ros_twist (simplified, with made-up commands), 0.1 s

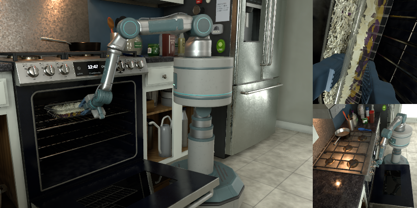R 708 40 333, 63 -60 -49, -35 35 -87, 28. Camera 247 1567 704, 2 -98 -21, -100 -2 -1

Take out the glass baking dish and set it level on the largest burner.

twist: {linear: {x: -0.027, y: 0.029, z: 0.040}, angular: {x: -0.12, y: -0.10, z: -0.02}}
gripper: {position: 0.000}
